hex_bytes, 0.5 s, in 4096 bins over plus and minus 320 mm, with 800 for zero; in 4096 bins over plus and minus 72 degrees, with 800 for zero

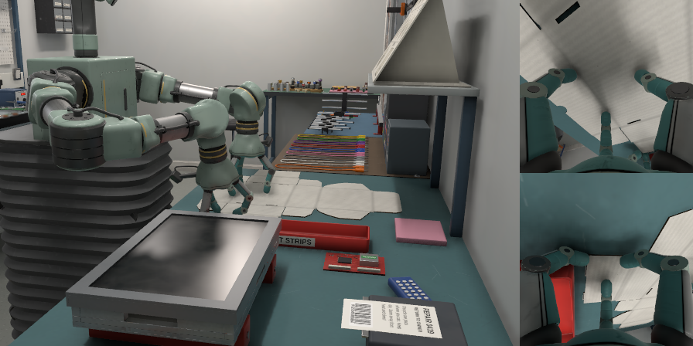R -78 396 1173, 12 97 20, 48 -23 85, 46, tips 0 -35 133, 25 15 132, -25 15 132. L -31 388 1405, 0 100 0, 98 0 -18, 92, tips 0 53 146, 48 -27 145, -46 -27 145. Base. Camera 404, 0 24 97, 100 -1 0

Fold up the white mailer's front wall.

804826792800800800C4E8008287FA8008008008008008008018027FF8008008005E080080680080F7F58027F47F7806800800800
